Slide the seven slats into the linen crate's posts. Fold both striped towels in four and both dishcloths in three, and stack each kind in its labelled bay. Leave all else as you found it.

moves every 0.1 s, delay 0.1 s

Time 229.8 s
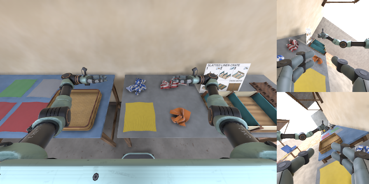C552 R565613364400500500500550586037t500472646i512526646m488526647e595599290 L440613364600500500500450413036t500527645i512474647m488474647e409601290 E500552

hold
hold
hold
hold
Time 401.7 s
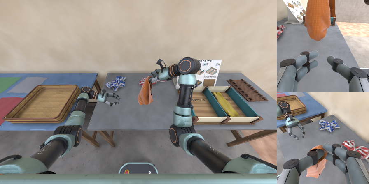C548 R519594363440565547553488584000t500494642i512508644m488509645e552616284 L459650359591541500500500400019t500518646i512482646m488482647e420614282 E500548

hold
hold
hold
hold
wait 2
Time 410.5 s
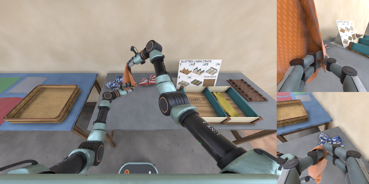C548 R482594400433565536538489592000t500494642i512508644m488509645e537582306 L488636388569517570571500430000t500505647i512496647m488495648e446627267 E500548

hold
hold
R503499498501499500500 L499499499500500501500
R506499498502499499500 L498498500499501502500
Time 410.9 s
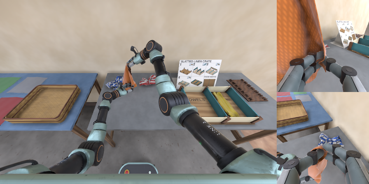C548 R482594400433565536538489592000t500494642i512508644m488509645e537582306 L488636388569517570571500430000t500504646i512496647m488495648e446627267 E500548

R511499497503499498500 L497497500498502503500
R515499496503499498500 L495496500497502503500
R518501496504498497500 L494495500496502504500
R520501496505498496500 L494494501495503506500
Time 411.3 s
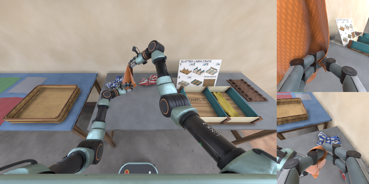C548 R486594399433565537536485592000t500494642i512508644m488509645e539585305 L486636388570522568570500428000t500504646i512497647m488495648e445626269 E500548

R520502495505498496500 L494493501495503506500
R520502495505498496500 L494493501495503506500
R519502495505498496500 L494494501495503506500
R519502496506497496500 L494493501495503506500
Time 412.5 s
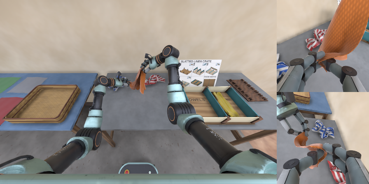C548 R509599396439568540516461591000t500494642i512508644m488509645e549596301 L480628390565552556565500424000t500504646i512497647m488496648e442619281 E500548

R512508496504494495500 L499491500496499506500
R511507497503494496500 L499492500495499506500
R509506497503495496500 L499493500496500506500
R507506497503496496500 L499494500498502506500
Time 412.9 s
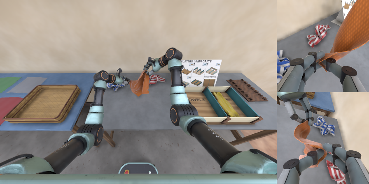C548 R514603395440570539506455589000t500494642i512508644m488509645e553598301 L479625391559561553566500425000t500504646i512496647m488496648e444616285 E500548

R505505498502497497500 L499495499500504506500
R504504498501498498500 L499495500502505505500
R504503498501498499500 L500496500503505505500
R505504498501498499500 L500496500503506505500
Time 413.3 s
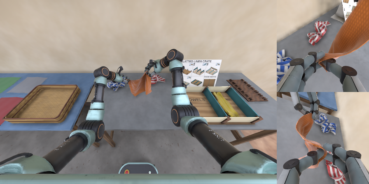C548 R517606394441571538500452588000t500494642i512508644m488509645e554599300 L479623391556566550563505422000t500504646i512496647m488496648e445613288 E500548

R505504498501498499500 L500495500502506506500
R504504498501498498500 L499495499502506506500
R503504498501498498500 L500495499503506505500
R503504498 L500496499503505505500
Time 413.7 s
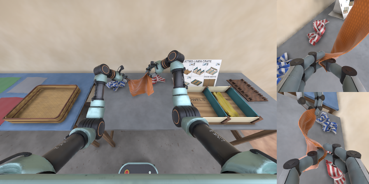C548 R518608394441572538497451587000t500494642i512508644m488509645e555600300 L479622392555568548556512418000t500504646i512496647m488496648e445611290 E500548

R502502498
L500498499500501501500
hold
hold
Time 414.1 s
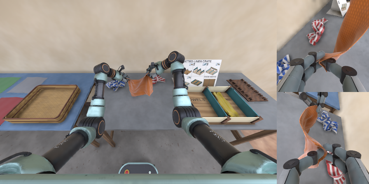C548 R519609393442572537495451587000t500494641i512508644m488509645e555601299 L479621391554570547551517416000t500504646i512497647m488496648e446610291 E500548

R500500499501499500500 L500499499501501501500
R501501498501499499500 L500498499502503502500
R503503498501499498500 L500497499502504504500
R503503498501498498500 L500496500502505505500
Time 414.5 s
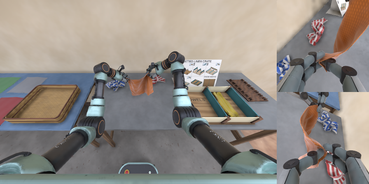C548 R520609393442572537494450587000t500494641i512508644m488509645e556601299 L479620392554570546549519415000t500504646i512497647m488496648e446610291 E500548

R503503498501498499500 L500496500502506506500
R503503498501498499500t500520488 L500496500503506506500
R503503498501498499500 L500496499503506506500
R503503498501498498500 L500496499503506505500
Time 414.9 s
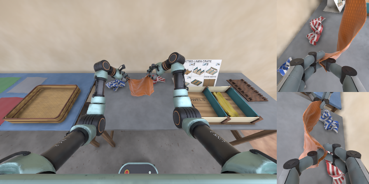C548 R521611393442573537491449586000t500494641i512508644m488509645e556601299 L478619392552573544540525412000t500504646i512497647m488496648e446608293 E500548

R503503498501498498500 L500496499503505505500
R502502499501498499500 L500497499502505505500
R502502499501498499500 L500497499502506506500
R502502499501498498500 L500497499503506506500
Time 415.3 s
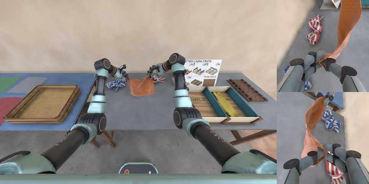C548 R522613393443574536487448585000t500494641i512508644m488509645e557602299 L478618392550575543531531410000t500504646i512496647m488496648e447607294 E500548

R502502498 L500497499503506505500
R501501498501499499500i500483491 L500497499503506505500
R501501498501498498500 L500497499502506505500
R501501499501498498500 L500497499502505506500
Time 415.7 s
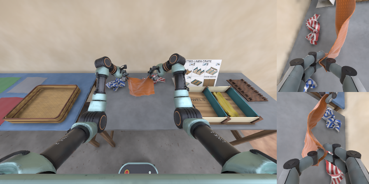C548 R523614392444574536484448584000t500494641i512508644m488509645e557602298 L478617392548577542520537409000t500504646i512496647m488496648e448605295 E500548

R501501499501498499500 L500497500503505506500
R501501498501498499500 L501498499503506505500
R500500498501498498500 L500499499502506505500
R500500499 L500499499502505505500
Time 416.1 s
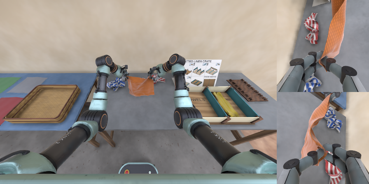C548 R523615392444575535481447583000t500494641i512508644m488509645e557602298 L478616392545580541510541409000t500504646i512496647m488496648e449604296 E500548

R500500499501499499500 L500499499502504504500
R500499499501499499500 L500499499502503503500
L500499499501502502500
R500499499
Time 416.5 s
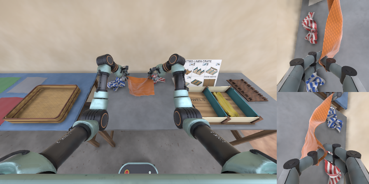C548 R523615392445576535478446582000t500494641i512508644m488509645e557602298 L478617392542581540502544410000t500504646i512496647m488496648e450603297 E500548

hold
hold
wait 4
R498499503501499499500 L498499503501500501500
R496499508 L496499509502500501500
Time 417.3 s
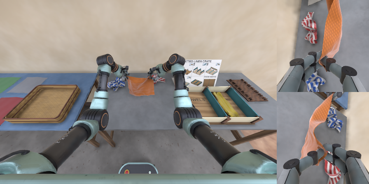C548 R523615392445576535478446581000t500494641i512508644m488509645e557602299 L478617392542581540501544410000t500504646i512496647m488496648e450603297 E500548

R493500514502500498500 L492500515502500501500
R491502519503500497500 L490501519503499502500
R490503520505499497500 L489502520504499502500
R490505517505499497500 L489504518504499503500
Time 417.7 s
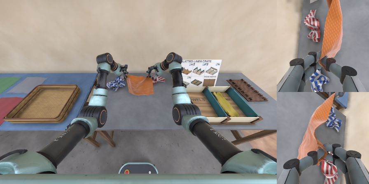C548 R521615398447577537476445580000t500494641i512508644m488509645e555597302 L476617398540581543500546411000t500504646i512496647m488496648e449599300 E500548

R492511511504499496500 L490509512503498503500
R494516505502499496500 L491514505
R496522501501499497500 L493521500501499502500
R496525497499498498500 L495525497500499502500
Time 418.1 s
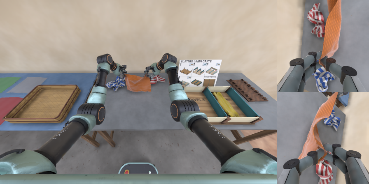C548 R518620404450577539471442576000t500494641i512508644m488509645e552593304 L471621404537581546500550413000t500504646i512496647m488496648e447597301 E500548

R498525490498498498500 L497525490499499501500
R500522483497498499500 L498521483498499501500
R500520480496498499500 L499519479497500501500
R500519479495497499500 L500518478497500501500
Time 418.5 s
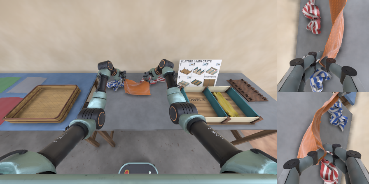C548 R516631400451580536468445577000t500494641i512508644m488509645e551597301 L469631401535582546501548412000t500504646i512496647m488496648e446603297 E500548

R500519479495497499500 L500518479497500500500
R501518480495497500500 L500518479496500499500
R500517480495497500500 L499517478496501499500
R500517478495497499500 L499517477496501500500
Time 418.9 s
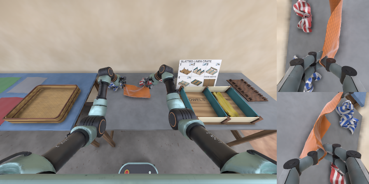C548 R516639392451582528464451579000t500494641i512508644m488509645e551603297 L470639392535584542501544410000t500504646i512496647m488496648e447610291 E500548

R500517478496497499500 L500517477497500500500
R500517478496497500500 L500516477497500500500
R501516478495497500500 L500516477496500499500
R501516478495497500500i500483492 L500516478497501499500
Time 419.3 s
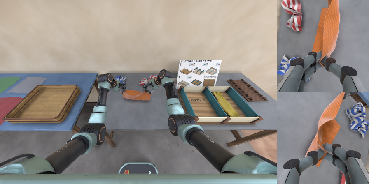C548 R516647383450584521460456581000t500494641i512508644m488509645e551608292 L469647383535586537500540408000t500504646i512496647m488496648e447616284 E500548

R500516478496497500500 L500516477497501499500
R500516478496497501500 L499516477497501499500
R500515478496497501500 L499515476497500498500
R500514478496498501500 L500515477497500498500
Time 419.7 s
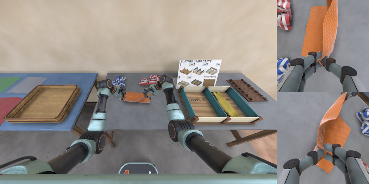C548 R517654374449585513457462582000t500494641i512508644m488509645e551613287 L469654373537587533500535406000t500504646i512496647m488496648e447622277 E500548

R500514478496498501500 L500515477497501498500
R500514477496497501500 L500516476497501499500
R500514478496497501500 L500515476497501499500
R500514477496498501500 L501514476498501498500
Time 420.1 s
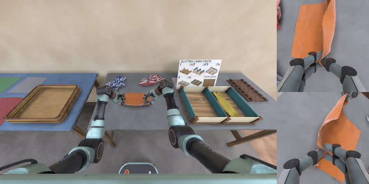C548 R517660365447585506455466582000t500494641i512508644m488508645e551618282 L469661364539587529500531405000t500504646i512496647m488496648e446626269 E500548

R501513477496498501500 L500514476498501498500
R501512477496497501500 L499514476497500499500
R500512478495497501500 L499513476497500499500
R500512477495497501500 L500514475498501498500
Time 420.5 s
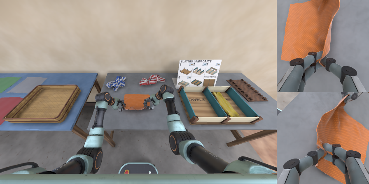C548 R517666356446584500452470582000t500494641i512508644m488508645e552622276 L469667354541587526500528404000t500504646i512496647m488496648e445630260 E500548

R501510476495498502500 L500513475498501498500
R501509475496497502500 L499512474498500499500
R501508473497497502500 L500510472498500499500
R502507472497496502500 L500509472498501498500
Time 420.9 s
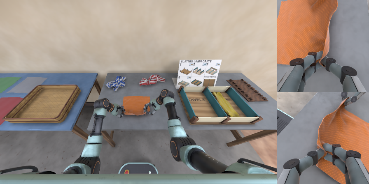C548 R517671346444583492450474582000t500494641i512508644m488508645e553625271 L469672343543587523500525403000t500504646i512496647m488496648e444632251 E500548

R501508481498497502500 L500508481
R499510492499498501500 L500508490499500499500
R498511500499499500500 L500507497
R498509503 L500505500
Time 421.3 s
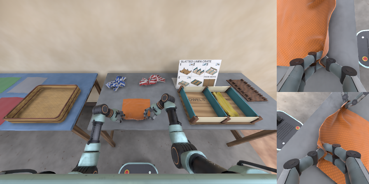C548 R517675338443581487447475581000t500494641i512508644m488508645e553627266 L469676335545587521500523403000t500504646i512496647m488496648e443633244 E500548

R498505502
R499501500
hold
hold
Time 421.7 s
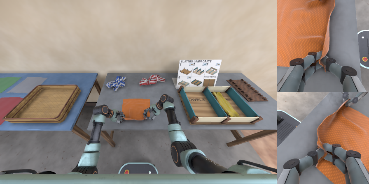C548 R517677339443581487447476581000t500494641i512508644m488508645e553627267 L469678335545587521500523403000t500504646i512496647m488496648e443633244 E500548

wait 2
R502499498 L499500498
R505499498
R506500498 L498499498
R506500497 L498499498
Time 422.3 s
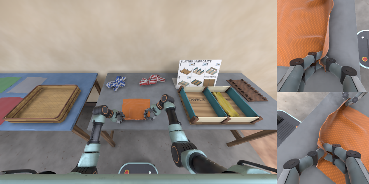C548 R518677339443581487447476581000t500494641i512508644m488508645e553627267 L469678335545587521500523403000t500504646i512496647m488496648e443633244 E500548

hold
hold
Rm500481491
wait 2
Rt500516490i500486493m500485492 Lt500474482i500519489m500522487
Rt500501498i500500498m500499498 Lt500494493i500501496m500503495
Rt500482503i500516501m500516501 Lt500519499i500481500m500482499
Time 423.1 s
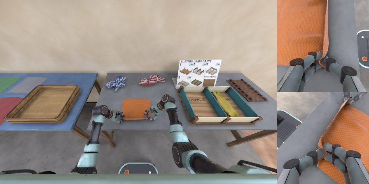C548 R519677338443581487447476581000t500494641i512508644m488508645e554627266 L468678335545587521500523403000t500504646i512496647m488496648e442634243 E500548

Rt500475504i500522502m500522502 Lt500525500i500477500m500475499
Rt500476504i500521503m500521503 Lt500529501i500473501m500473500
Rt500487501i500511501m500511501 Lt500515501i500485501m500485501
Rt500496500 Li500494500m500495500
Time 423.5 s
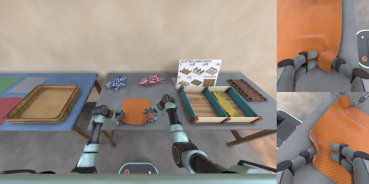C548 R519677338443581487447476581037t500473645i512526646m488526646e554627266 L468678335545587521500523403034t500526645i512476646m488475646e442634243 E500548

hold
Lt500499500m500501500
hold
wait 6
R502494498 L500494497
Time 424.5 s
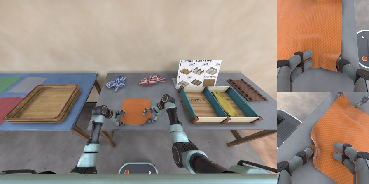C548 R519677338443581487447476581045t500468645i512530646m488530647e554627266 L468678335545587521500523403045t500531645i512470646m488470647e442634243 E500548

R503487497 L500487496
R503482496500501500500 L500482495
R503480496500502499500 L500480496499500501500
R503482499499504497500 L501482499497500502500
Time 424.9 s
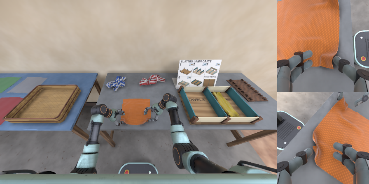C548 R520672337443581487447476582045t500468645i512530646m488530647e555628265 L468672333545587521500523403045t500531645i512470646m488470647e442634243 E500548

R502486501498507496500 L501485503495500503500
R502489504498508495500 L501488507495499503500
R501490505498508495500 L501489509495499503500
R501490508498508495500 L500490512494500504500
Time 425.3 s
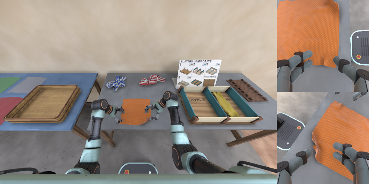C548 R521666338447584491454481587045t500468645i512530646m488530647e554628265 L468666335541590515500517401045t500531645i512470646m488470647e444633248 E500548

R501492510498508495500 L500492515494500504500
R501494514498509494500 L501493518495500504500
R500496515498509494500 L501495520495499504500
R500497513499506496500 L501497517496499503500
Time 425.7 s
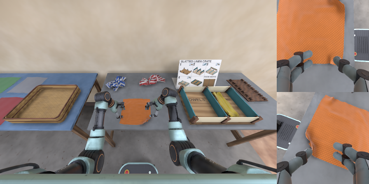C548 R522663343453588494464487593045t500468645i512530646m488530647e551626268 L469663342536593508500508400045t500531645i512470646m488470647e447630259 E500548

R500498509499504497500 L501498513
R500498504 L500499506499500501500
hold
L500499499
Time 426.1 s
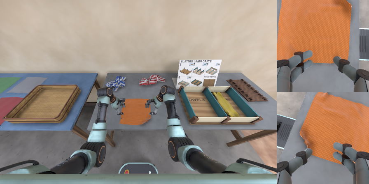C548 R522663347456590495469490594045t500468645i512530646m488530647e550624271 L469663347534594505500505400045t500531645i512470646m488470647e448627267 E500548

hold
R500500500500501500500 L500499500
R500501503500502498500 L500501503500500501500
R500502508500504496500 L500503507500500503500
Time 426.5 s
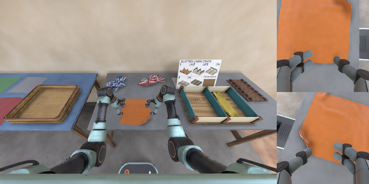C548 R522663347456590495470490595045t500468645i512530646m488530647e550624271 L468663347534594505500505400045t500531645i512470646m488470647e448627267 E500548

R500504513499506494500 L501504513500500505500
R500506518499508492500 L501505518499500507500
R500507520499509491500 L500507520499500508500
R500507520499510490500 L500507520499500509500
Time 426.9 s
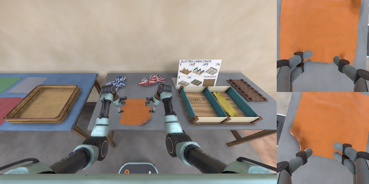C548 R522665352463593497476493597045t500468645i512530646m488530647e547622275 L469665352528596504500504400045t500531645i512470646m488470647e451624272 E500548

R500507520499510490500 L500506520499500509500
R500506520499509491500 L500506520499500508500
R500506520499509491500 L500507520499500508500
R500506520499509490500 L500507520499500508500
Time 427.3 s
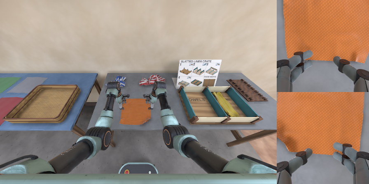C548 R522669363478597500491498600045t500468645i512530646m488530647e544616283 L468669362514599501499501400045t500531645i512470646m488470647e454618281 E500548

R500505515499507492500 L500504515500499506500
R500503510500505495500 L500502509500499504500
R500501504 L501501504500500503500
R500499501501501499500
